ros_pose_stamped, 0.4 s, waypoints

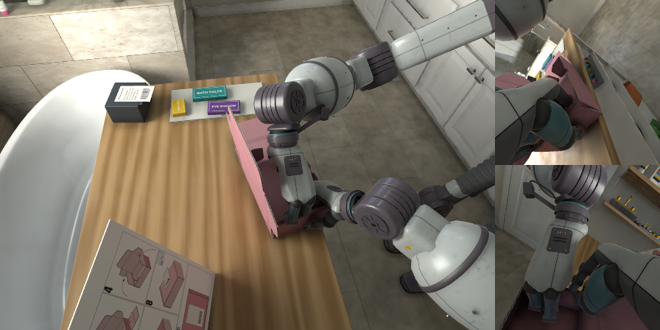R 756 92 93, 0 11 -99, 1 99 11, 0, tips 19 52 150, 32 63 153, 5 63 154. L 712 95 32, 35 11 -93, -20 98 4, 4, tips 22 -50 151, 30 -74 153, 6 -74 154. Base. Camera 897 405 723, -7 -59 -81, -99 14 -2
right_pose: {position: {x: 0.7559, y: 0.0923, z: 0.0928}, orientation: {x: 0.003, y: 0.999, z: 0.054, w: 0.002}}
right_gripper: {position: 0.0000}
right_thumb: {thumb_x: 0.0194, thumb_y: 0.0516, thumb_z: 0.1500}
right_index: {index_x: 0.0323, index_y: 0.0629, index_z: 0.1535}
right_middle: {middle_x: 0.0047, middle_y: 0.0628, middle_z: 0.1536}
left_pose: {position: {x: 0.7123, y: 0.0950, z: 0.0323}, orientation: {x: -0.094, y: 0.978, z: 0.037, w: 0.181}}
left_gripper: {position: 0.0038}
left_thumb: {thumb_x: 0.0218, thumb_y: -0.0499, thumb_z: 0.1511}
left_index: {index_x: 0.0300, index_y: -0.0740, index_z: 0.1531}
left_middle: {middle_x: 0.0060, middle_y: -0.0742, middle_z: 0.1539}
base: {forward: 0.0000, left: 0.0000, turn_left: 0.000}

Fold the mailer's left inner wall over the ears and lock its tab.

right_pose: {position: {x: 0.7560, y: 0.0900, z: 0.0664}, orientation: {x: 0.004, y: 0.999, z: 0.044, w: 0.002}}
right_thumb: {thumb_x: 0.0203, thumb_y: 0.0516, thumb_z: 0.1502}
right_index: {index_x: 0.0330, index_y: 0.0671, index_z: 0.1552}
right_middle: {middle_x: 0.0044, middle_y: 0.0655, middle_z: 0.1552}
left_pose: {position: {x: 0.7123, y: 0.0946, z: 0.0315}, orientation: {x: -0.092, y: 0.979, z: 0.038, w: 0.178}}
left_gripper: {position: 0.0066}
left_thumb: {thumb_x: 0.0218, thumb_y: -0.0479, thumb_z: 0.1515}
left_index: {index_x: 0.0301, index_y: -0.0754, index_z: 0.1532}
left_middle: {middle_x: 0.0059, middle_y: -0.0755, middle_z: 0.1539}
base: {forward: 0.0001, left: 0.0002, turn_left: 0.001}
